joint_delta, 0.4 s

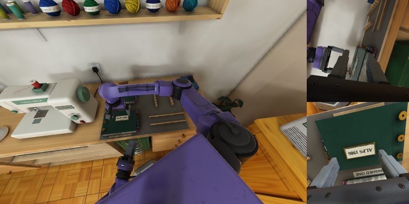R joints 74 23 100 93 -67 -115 132, 487 -28 869, 0 0 -100, 41 91 0, 90. L joints 7 49 96 128 104 -49 -147, 294 -18 838, 73 -68 0, -7 -7 -99, 40. Torso joints 719. Base. Head -31 54. Camera 113 -38 1425, 50 -31 -81, -52 -85 0

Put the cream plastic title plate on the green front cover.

R590581501631637445591499 L540579480526417552593500 B500500500
